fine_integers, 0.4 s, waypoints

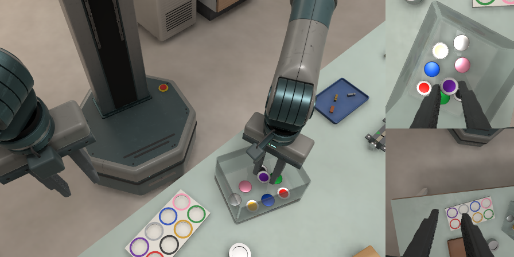R 672 -270 260, -4 11 -99, 5 99 11, 39. L 743 98 58, 0 0 -100, -90 -44 0, 31. Camera 992 -230 783, -50 28 -82, 49 87 -1
67203,-26979,26039,-680,-30908,-1649,3883,74277,9840,5782,-26620,16633,-30,3130

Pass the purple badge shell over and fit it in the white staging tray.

68815,-25043,25237,-2286,-29271,-5897,3883,74303,8843,14605,-27227,16908,-382,2853
